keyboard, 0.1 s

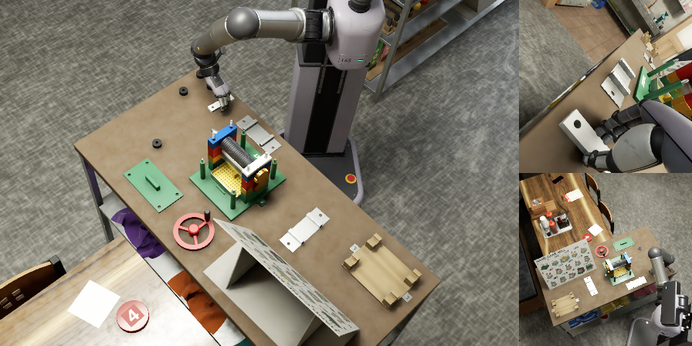R -31 1631 1338, -3 100 -1, 62 1 -78, 18, tips 12 24 106, 18 55 107, 4 54 107, -11 68 102. Base. Camera 1646, 5 84 54, 100 -6 0

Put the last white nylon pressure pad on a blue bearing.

> r15 s2 x15
